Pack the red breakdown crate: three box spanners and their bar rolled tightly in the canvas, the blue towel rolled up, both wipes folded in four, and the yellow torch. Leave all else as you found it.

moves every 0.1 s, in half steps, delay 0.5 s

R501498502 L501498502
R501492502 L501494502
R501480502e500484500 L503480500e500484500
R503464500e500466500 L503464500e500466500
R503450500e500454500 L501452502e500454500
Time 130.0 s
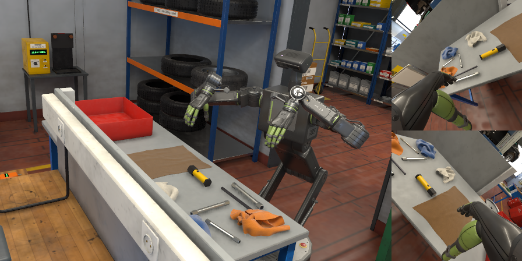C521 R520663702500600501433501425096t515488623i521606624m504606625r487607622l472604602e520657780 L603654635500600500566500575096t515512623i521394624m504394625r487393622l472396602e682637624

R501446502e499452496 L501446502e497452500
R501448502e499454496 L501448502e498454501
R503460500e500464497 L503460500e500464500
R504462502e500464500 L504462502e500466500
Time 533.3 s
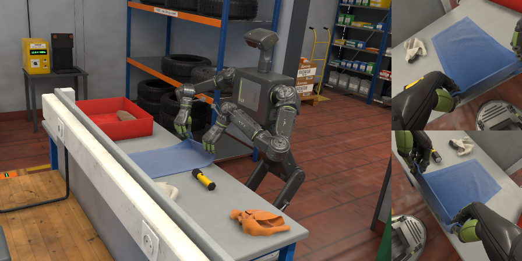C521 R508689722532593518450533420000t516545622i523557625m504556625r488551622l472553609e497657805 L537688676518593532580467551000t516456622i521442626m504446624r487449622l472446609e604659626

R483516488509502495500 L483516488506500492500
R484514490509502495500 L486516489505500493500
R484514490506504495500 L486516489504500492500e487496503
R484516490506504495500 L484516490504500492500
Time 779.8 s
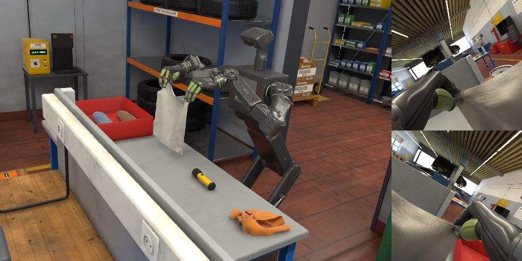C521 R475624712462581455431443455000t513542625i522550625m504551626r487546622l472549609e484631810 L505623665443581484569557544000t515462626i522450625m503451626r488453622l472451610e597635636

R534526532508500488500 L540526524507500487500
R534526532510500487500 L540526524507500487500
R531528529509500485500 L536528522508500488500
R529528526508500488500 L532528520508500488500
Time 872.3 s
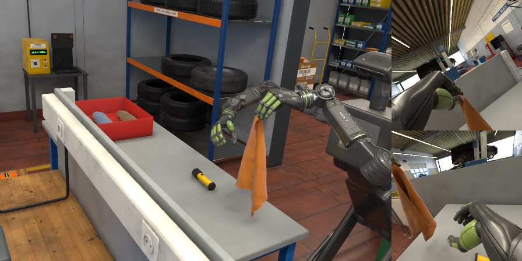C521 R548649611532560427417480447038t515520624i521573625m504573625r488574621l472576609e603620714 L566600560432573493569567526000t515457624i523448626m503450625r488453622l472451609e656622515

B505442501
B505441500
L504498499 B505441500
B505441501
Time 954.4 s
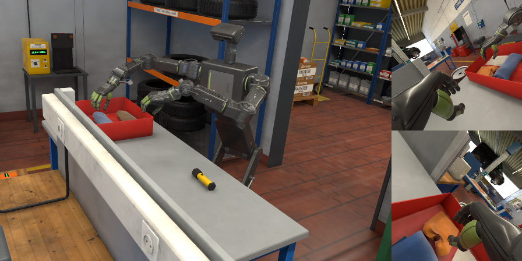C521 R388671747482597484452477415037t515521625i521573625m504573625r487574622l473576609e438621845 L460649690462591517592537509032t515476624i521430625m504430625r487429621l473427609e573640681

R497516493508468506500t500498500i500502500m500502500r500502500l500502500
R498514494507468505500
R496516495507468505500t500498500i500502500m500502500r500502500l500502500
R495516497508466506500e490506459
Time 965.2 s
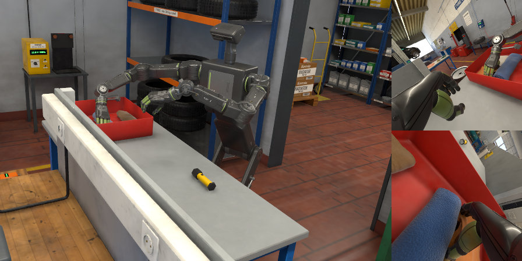C521 R389702747480597490551502414096t515488623i521605624m504606625r487607622l472602603e433632821 L460649690462591517592537509032t515476624i521430625m504430625r487429621l473427609e573639681

Ri500497501m500500501
Ri500497501
Ri500495501
Ri500496501m500499500
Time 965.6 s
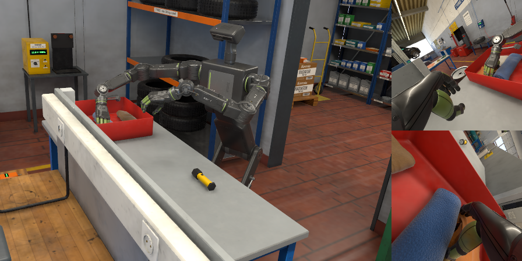C521 R389702747480597490551502414096t515488623i521600626m504606625r487607622l472603603e433632821 L460649690462591517592537509032t515476624i521430625m504430625r487429621l473427609e573639681

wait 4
Ri501498500
Ri501499500
hold
Ri501498501
hold
Ri501499501
hold
Ri500501500
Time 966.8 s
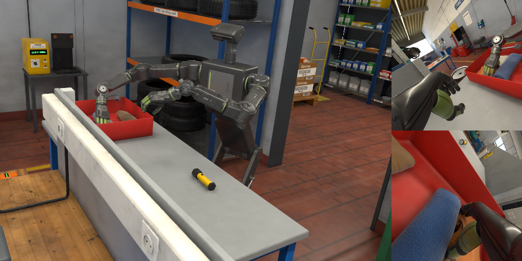C521 R389702747480597490551502414096t515487623i521596626m504606625r487607622l472604602e433632821 L460649690462591517592537509032t515476624i521430625m504430625r487429621l473427609e573639681

Ri500502499
Ri500504499
Ri501506498
Ri501508497
Ri501508497
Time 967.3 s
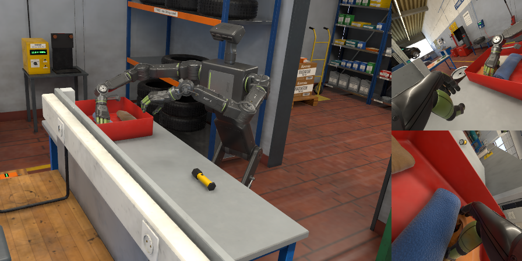C521 R389702747480597490551501414096t515487623i521596627m504606625r487607622l472604602e433632821 L460649691462591517592537509032t515476624i521430625m504430625r487429621l473427609e573639681

Ri501509497
Ri501509497
Ri501508497
Ri501507497
hold
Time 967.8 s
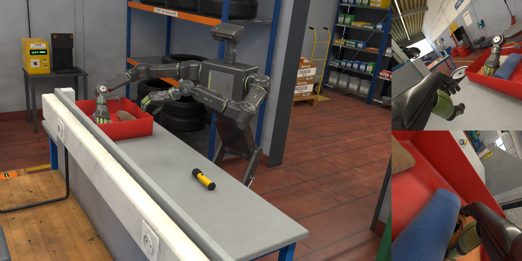C521 R389702747480597490551502414096t515488623i521599626m504606625r487607622l472604602e433632821 L460649690462591517592537509032t515476624i521430625m504430625r487429621l473427609e573639681

hold
hold
hold
hold
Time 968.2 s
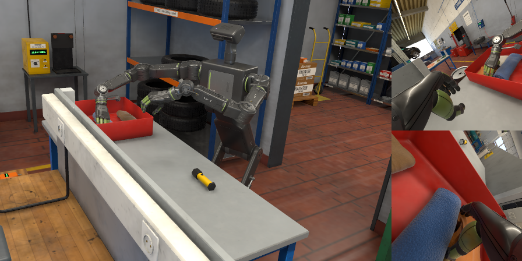C521 R389702747480597490551502414096t515487623i521605624m504606625r487607622l472604602e433632821 L460649690462591517592537509032t515476624i521430625m504430625r487429621l473427609e573639681

R503486500t500501501m500499500r500499500
R500476500500500500500t500502501i501503499m500498500r500498500l500499500
R496470498497500500500i500501500
R495468497t500502501i500498501m500498500r500498500l500499501
R493466495i499496501
R492468494499500498500t500502501i499495502m500498500r500498500l500498501
R491470492t500506502m500498500
R490468490t500503501i500499500m500497500r500498500l500499501
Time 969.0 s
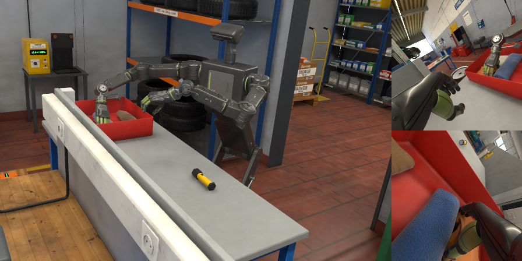C521 R389701747480597490551502414096t515488623i521606624m504606625r487606622l472604602e433632822 L460649690462591517592537509032t515476624i521430625m504430625r487429621l473427609e573639680

R487468490t500506501i500499500l500499501
R486468489t500501500i500498500m500497500r500497500l500500501
R486468489t500504501i500498501l500498501
R487470490t500498499i500500499m500499500
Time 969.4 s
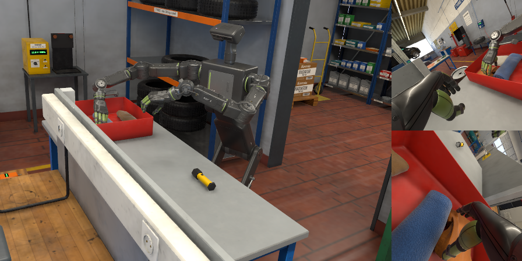C521 R386694746481597489551500414096t515490624i521601626m504604625r488604622l472603603e433630820 L460649690462591517592537509032t515476624i521430625m504430625r487429621l473427609e573639680

R493480495t500505500i500498500m500499500
Rt500510501i500494501m500497500
Rt500515502i500495501m500496501
Rt500494499i501508497m500501500
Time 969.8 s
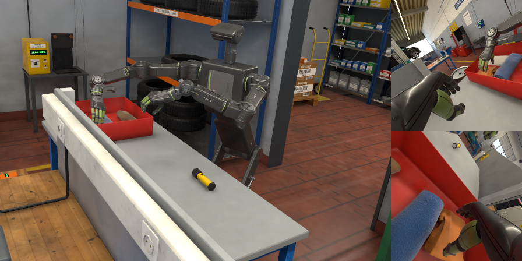C521 R383688743481597488551500414090t515495625i521600626m504601625r488602622l472601604e433629815 L460649690462591517592537509032t515476624i521430625m504430625r487429621l473427609e573639680

hold
hold
R507502502t500498499i500504498m500498500r500498500l499500500
R509504505497500500500t500504500m500495500r500496500l500498501
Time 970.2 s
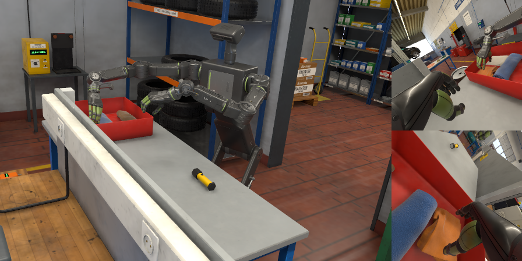C521 R380684741481597488551500414081t515500625i521594628m504599625r488600622l472598606e433628811 L460649690462591517592537509032t515476624i521430625m504430625r487429621l473427609e573639680

R511506507t500504500
R511506507497500500500t500504500i500498498m500495500r500496500l500497501e497498503
R509504505497500497500t500503500i500497498r500496500l500498501e503498503
R509504505t500504500i500503499m500495500r500496500l500497501
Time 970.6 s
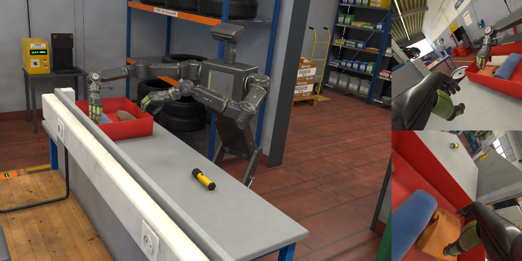C521 R380684742481597488551500414087t515496625i521597627m504599625r488600622l472598606e433628811 L460649690462591517592537509032t515476624i521430625m504430625r487429621l473427609e573639680

R511508507499500498500m500499500r500496500
R511502507497500500500t500511501i500499501m500496500r500496500l500497501
R509506508497500500500t500504500i500491499m500497500r500496500l500497501
R509506505496500498500m500495500r500496500l500495501
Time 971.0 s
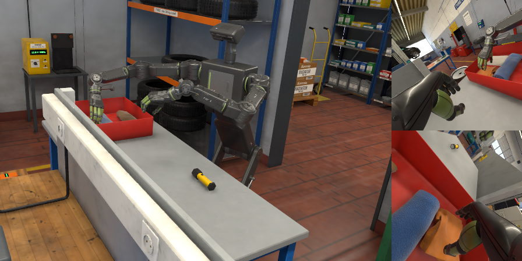C521 R382686743481597487551498414080t515499625i521595627m504594625r488596622l472595607e433628814 L460649691462591517592537509032t515476624i521430625m504430625r487429621l473427609e573639681

R509506505t500500499i500494499m500496500r500496500
R511506507499500498500t500502500i500503500m500498500
R511506507497500500500t500514499i500497500m500495499r500496500l500498500
R509506505497500500500t500504500i500496500m500495500r500495500l500495500
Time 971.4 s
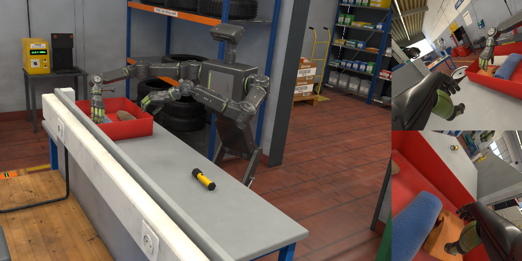C521 R383688744483597486551496414075t515504625i521597626m504591625r488591622l472592608e433628817 L460649690462591517592537509032t515476624i521430625m504430625r487429621l473427609e573640680

R509506505497500500500t500503500i500490500m500495500l500496500
R509506505497500497500t500504500i500498500r500496500l500497500
R508506506t501515498i500495500m500496500r500497500l500498500
R508506506497500500500t500502500i500496500r500497500l500498500
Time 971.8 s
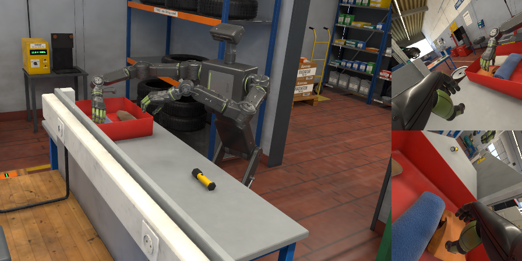C521 R385690745484597484551494414064t515508625i521588626m504586625r488586622l472587609e433630819 L460649690462591517592537509032t515476624i521430625m504430625r487429621l473427609e573640680

R507506505l500498500
R505508503i500497500
R506508501
R506508501
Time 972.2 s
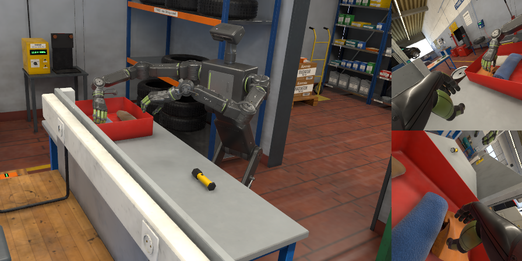C521 R386692746485597482550491414051t515515625i521582626m504580625r488581622l473582609e433631821 L460649690462591517592537509032t515476624i521430625m504430625r487429621l473427609e573640680

R506508501
R506510501
R504510502
R504510502
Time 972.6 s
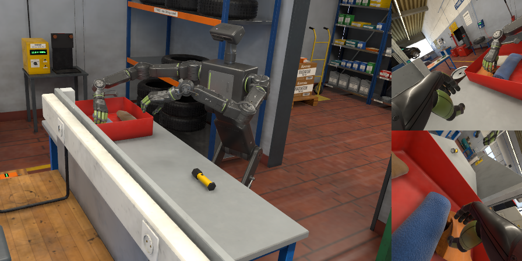C521 R387694747485597480550490414044t515519624i521579626m504577625r488578622l473580609e433632823 L460649690462591517592537509032t515476624i521430625m504430625r487429621l473427609e573640680

R504508502
R504508502
R504510502
R504510502
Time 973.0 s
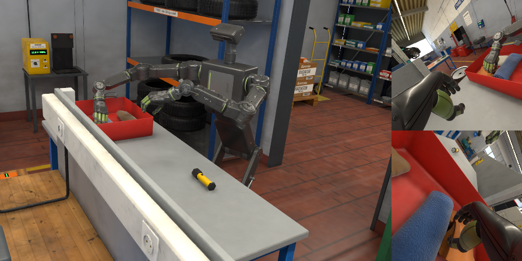C521 R387696747485597480550490414045t515517625i521578626m504577625r488578622l473580609e433633823 L460649690462591517592537509032t515476624i521430625m504430625r487429621l473427609e573640680

R506508501
R506508501
Rt500499500
R504504502
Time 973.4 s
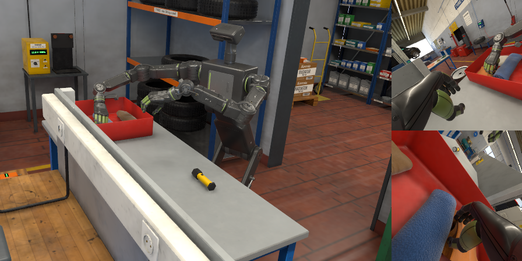C521 R387699747485597480550490414045t515517625i521578626m504577625r488578622l473580609e433634822 L460649690462591517592537509032t515476624i521430625m504430625r487429621l473427609e573640680

hold
hold
R501502502497498497500
R501500502495498497500
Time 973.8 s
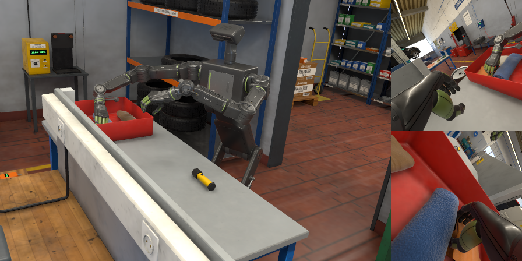C521 R388701747485597480550490414046t515517624i521578626m504577625r488578622l473580609e434635822 L460649690462591517592537509032t515476624i521430625m504430625r487429621l473427609e573640680

R504500502495500497500t502499500
R504500502t501497500i500501500m500502500r500501500l500501500
R504500499t502497500
R506500498499500498500t502495500i500503500m500503500r500503500l500503500
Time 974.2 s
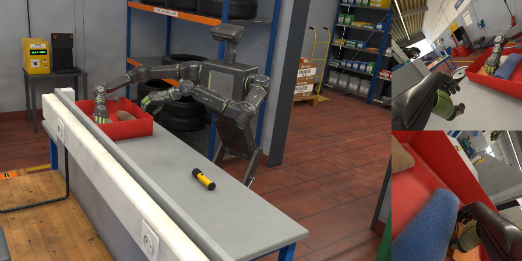C521 R388701747485597480550490414046t514517624i521578626m504577625r488578622l473580609e434635822 L460649690462591517592537509032t515476624i521430625m504430625r487429621l473427609e572640681

R506500498t502495500
R506500498t502494500i500504500m500503500r500503500l500504500
R506500498501500502500t502494500
R506500498t502493501i500503500m500504500r500503500l500503500
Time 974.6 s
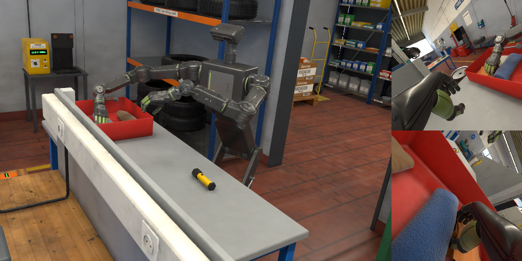C521 R388701747487597478550487415047t514516624i521578626m504578625r488579622l473580609e434636822 L460649690462591517592537509032t515476624i521430625m504430625r487429621l473427609e572640681

R506500498t502494501
R506500498503500500500t502493500i500503499m500504500r500504500
R506502498t502494500i500502500m500502500l500502500
R506502498t502493500i500504500m500503500r500504500l501501500
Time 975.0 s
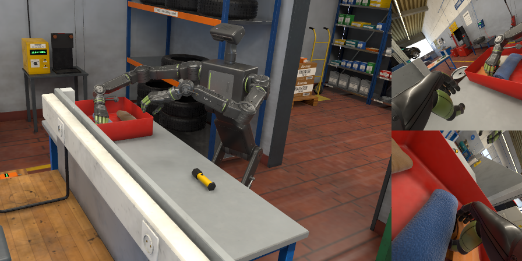C521 R388701746487597477550487415054t515512624i521581626m504581625r488582622l472584609e434636822 L460649690462591517592537509032t515476624i521430625m504430625r487429621l473427609e573640680

R504500499501500502500
R504502499t502494500i500503500m500503500r500503500l500503499
R506502498
Rt502495499i500503500m500503500r500503500l499505499
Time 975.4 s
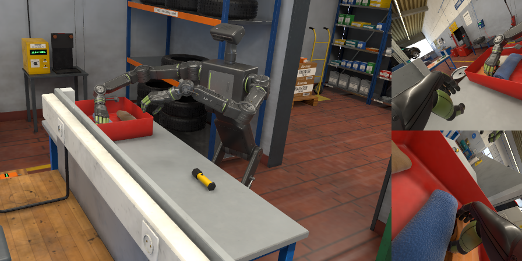C521 R389701745486597479550489414063t515507624i521584625m504585625r488585622l472586609e434636822 L460649690462591517592537509032t515476624i521430625m504430625r487429621l473427609e573640680

R506500498503500500500
R506500498t502496499i500504500m500504500r500503500l500503499
R506500498t502497500
R506500498t501497500i500503500m500504500r500503500l500502499
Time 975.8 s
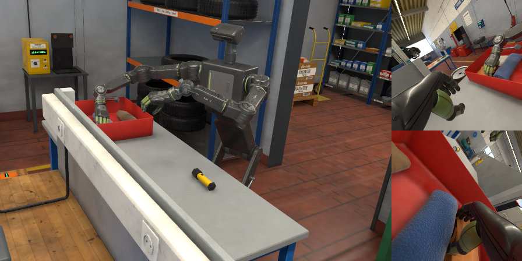C521 R389701745485597480550490414070t515503625i521587626m504587625r488588622l473588609e434635821 L460649690462591517592537509032t515476624i521430625m504430625r487429621l473427609e572640681

R507500497m500502500
R506500498501500502500t502497500i500503500m500503500r500504500l499505498
R506500498
R506498498t502498501i500503500m500503500r500504500l500505498
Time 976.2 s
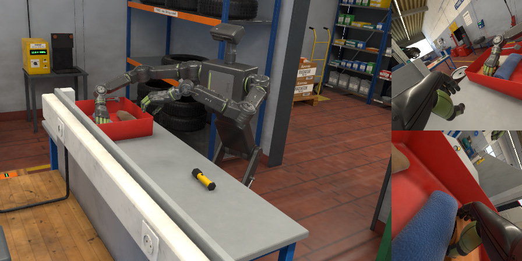C521 R389701744485597481550491414078t515498624i521591626m504591625r488592622l472593608e434635821 L460649690462591517592537509032t515476624i521430625m504430625r487429621l473427609e572640681

R506498498i500502500
R505498496501500502500t501500501m500502500l500502499
Rt501501500
Rt501502500
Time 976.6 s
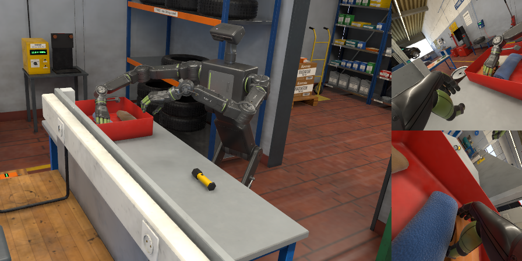C521 R390701743485597482550492414083t515495624i521594626m504594625r488594622l473593608e433635821 L460649690462591517592537509032t515476624i521430625m504430625r487429621l473427609e573640680

hold
Rt500503500
R503496500
R503486500t500503500e498492494
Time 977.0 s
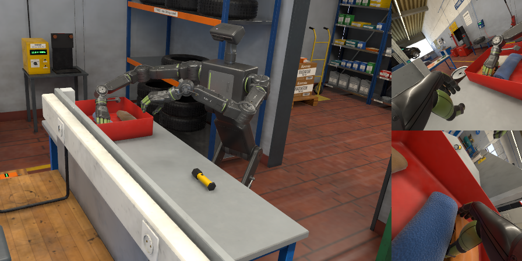C521 R390701743484597483551493414089t516493624i521597626m504597625r488598622l472597606e433635821 L460649690462591517592537509032t515476624i521430625m504430625r487429621l473427609e573640680

R500474500e497486493
R497468500
R497470500t499500500r500500499
R496468498503500500500
R495466497t499500500i500499500m500499500r500499500l500501500
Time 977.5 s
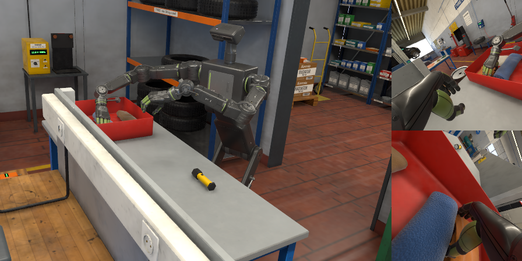C521 R390701743484597483551493414087t516495624i521597626m504597625r488598622l473597606e433635820 L460649690462591517592537509032t515476624i521430625m504430625r487429621l473427609e573640680

R495466497503500503500r500499500
R492464496503500503500t500502500i500501500r500497500l500499501
R490462498504500502500t500507501i500499500m500499500r500494500l500496502
R490464498505500503500t500501500i500500499r500498500l500499501
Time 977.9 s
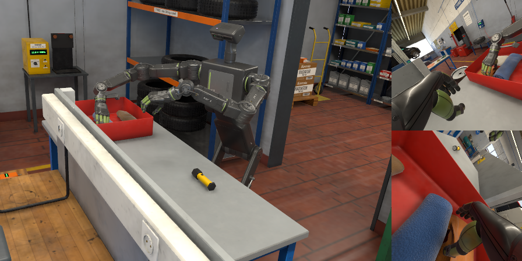C521 R389696742484597483551493414085t516497624i521597626m504597625r488598622l473597606e433632821 L460649690462591517592537509032t515476624i521430625m504430625r487429621l473427609e573639681

R490464498505500503500t500505501i500497500m500498500
R492466496504500502500t500498500
R496478498t500499500
R500490500501500502500
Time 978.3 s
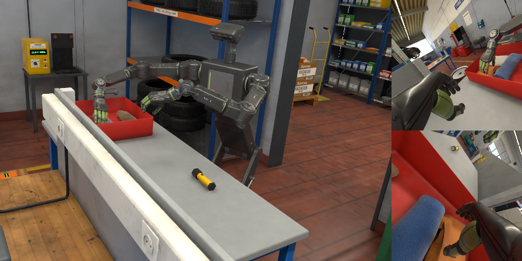C521 R387689742483597485551495414084t515497624i521596626m504597625r488597621l472597606e433629819 L460649690462591517592537509032t515476624i521430625m504430625r487429621l473427609e573639681

hold
hold
R508504504500498500500r500499500l499500500
R511512504t500505500i500497500m500498500r500498500l500499500
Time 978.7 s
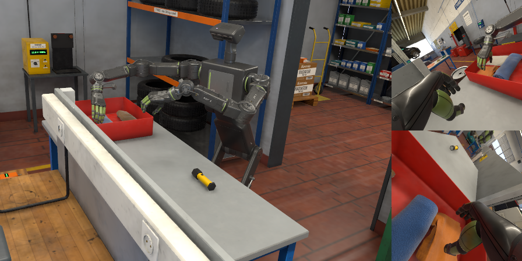C521 R384682741481597488551499414078t515502625i521595625m504595625r488594622l473594607e433626816 L460649690462591517592537509032t515476624i521430625m504430625r487429621l473427609e573639681

R512516506497498500500t500503500m500497500
R512514506497498500500t500507500i500497500r500497500l500499500
R511514507499498498500t500501500i500498500m500497500
R509514505499498498500t500507500i500496500r500497500l499501500
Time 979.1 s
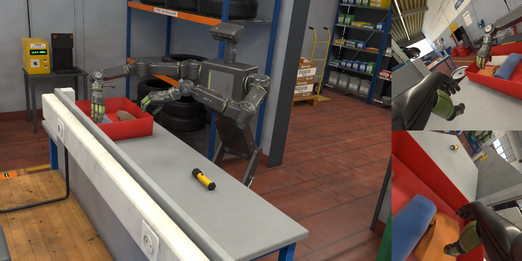C521 R384681741481597489551500414080t515499625i521594626m504595625r488594621l473594607e433626815 L460649690462591517592537509032t515476624i521430625m504430625r487429621l473427609e573639681

R511516507499498498500t500500499i500497500m500497500
R512516506t500507500i500497500r500497500l499501500
R512514506498498501500t500499500m500497500e498502501
R511514507497496500500t500506500i500497500r500497500l500498500
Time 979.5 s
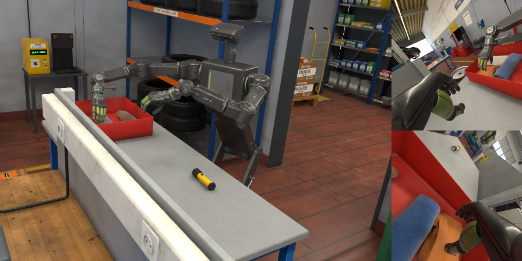C521 R386685742481597487552499415073t515503625i521591626m504592625r488592621l473590609e433627817 L460649690462591517592537509032t515476624i521430625m504430625r487429621l473427609e573639681

R509512505t500499500i500498500m500497500
R509514505t500505500i500498500m500499500r500498500
R508510504t500498500m500498500
R507510502500498500500
